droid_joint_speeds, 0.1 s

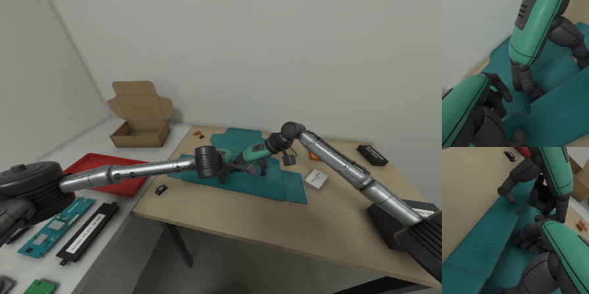R joints 65 29 -53 82 83 -74 -47, 552 -45 17, 1 1 -100, 9 100 1, 71, tips 15 4 124, 21 89 125, 4 90 125, -12 90 122, -28 92 108. L joints 78 40 -83 115 28 -74 72, 534 43 35, 15 -2 -99, -98 14 -15, 28, tips 16 -17 106, 16 -77 108, 6 -44 74, -10 -41 66, -22 -39 60. Torso joints 193. Base. Head 7 29. Camera 171 10 450, 77 11 -63, 12 -99 -2

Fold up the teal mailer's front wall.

[0.00, -0.01, 0.00, -0.02, 0.00, 0.00, -0.01, 0.25, 0.000, 0.000, 0.000, 0.000, 0.000, 0.000, 0.000, 0.000, 0.000, 0.000, 0.000, 0.000, 0.000, 0.000, 0.000, -0.04, 0.14, 0.00, 0.29, -0.04, -0.12, 0.09, 0.73, -0.003, -0.010, -0.001, 0.000, 0.000, 0.000, 0.000, 0.000, 0.000, 0.000, 0.000, 0.000, 0.000, 0.000, 0.000, 0.001, 0.000, 0.000, 0.00, 0.00, 0.00]
